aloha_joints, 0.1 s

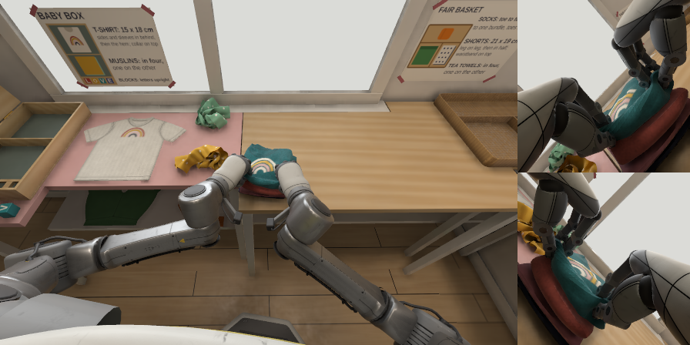R joints 14 17 -55 116 -30 -63 44, 549 0 933, 52 4 -85, 79 37 49, 1, tips 17 41 135, 26 58 136, 4 58 137, -11 52 132. L joints 16 41 -57 122 -27 -56 65, 553 116 933, 53 -9 -85, -79 31 -52, 2, tips 16 -38 135, 25 -56 136, 5 -57 137, -12 -51 132. Torso joints 803. Base. Head 9 52. Camera 128 12 1495, 61 9 -78, 15 -99 0
[0.279, 0.722, -1.000, 2.136, -0.478, -0.969, 1.138, 0.02, 0.016, -0.038, 0.135, 0.025, -0.056, 0.136, 0.005, -0.057, 0.137, -0.012, -0.051, 0.132, 0.245, 0.293, -0.956, 2.022, -0.522, -1.103, 0.767, 0.01, 0.017, 0.041, 0.135, 0.026, 0.058, 0.136, 0.004, 0.058, 0.137, -0.011, 0.052, 0.132, 0.803, 0.000, 0.000, 0.000, 0.150, 0.900]

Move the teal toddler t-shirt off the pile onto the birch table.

[0.306, 0.731, -0.994, 2.165, -0.426, -1.001, 1.118, 0.00, 0.023, -0.086, 0.109, 0.018, -0.029, 0.122, 0.005, -0.039, 0.127, -0.012, -0.051, 0.132, 0.266, 0.288, -0.947, 2.041, -0.496, -1.133, 0.745, 0.00, 0.024, 0.086, 0.109, 0.019, 0.030, 0.122, 0.006, 0.040, 0.127, -0.011, 0.052, 0.132, 0.803, 0.000, 0.000, 0.000, 0.150, 0.900]
